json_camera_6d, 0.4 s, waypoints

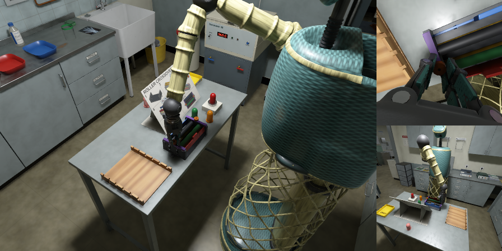R -74 80 1356, 0 73 69, 95 -22 24, 23. Base. Camera 1105, 0 -72 -70
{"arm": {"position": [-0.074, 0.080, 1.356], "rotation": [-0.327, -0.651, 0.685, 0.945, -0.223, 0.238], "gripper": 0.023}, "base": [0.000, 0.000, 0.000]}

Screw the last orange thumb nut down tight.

{"arm": {"position": [-0.074, 0.080, 1.358], "rotation": [0.394, -0.637, 0.663, 0.919, 0.270, -0.287], "gripper": 0.000}, "base": [0.000, 0.000, 0.000]}
